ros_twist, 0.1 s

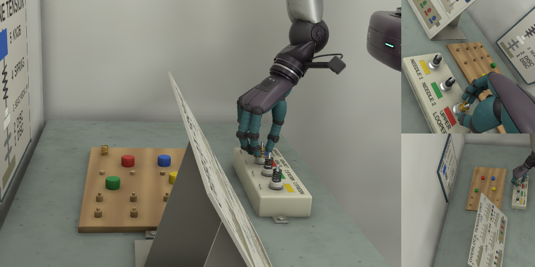R 343 1 61, 0 0 -100, 81 58 0, 23, tips 15 28 125, 23 66 126, 6 66 125, -10 41 64, -21 39 59. Base. Camera 511 1062 423, -4 -95 -30, -100 3 5

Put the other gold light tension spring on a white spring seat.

twist: {linear: {x: 0.008, y: -0.004, z: 0.090}, angular: {x: 0.00, y: 0.00, z: 0.00}}
gripper: {position: 0.023}
thumb: {thumb_x: 0.000, thumb_y: 0.000, thumb_z: 0.000}
index: {index_x: 0.000, index_y: 0.000, index_z: 0.000}
middle: {middle_x: 0.000, middle_y: 0.000, middle_z: 0.000}
ring: {ring_x: 0.000, ring_y: 0.000, ring_z: 0.014}
little: {little_x: 0.000, little_y: 0.000, little_z: 0.000}
cmd_vel: {linear: {x: 0.000, y: 0.000}, angular: {z: 0.00}}
